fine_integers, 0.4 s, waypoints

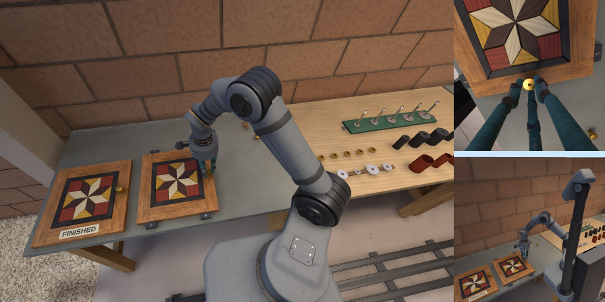R 474 157 54, 0 0 -100, 86 51 0, 29. Base. Head -10 52. Camera 14 156 767, 61 -11 -79, -17 -99 0
47398,15688,5432,-15613,-27261,-77,2945,0,0,0,-1730,9080

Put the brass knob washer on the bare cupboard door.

47398,15688,4832,-15570,-27300,-122,2399,5,61,1,-1754,9066
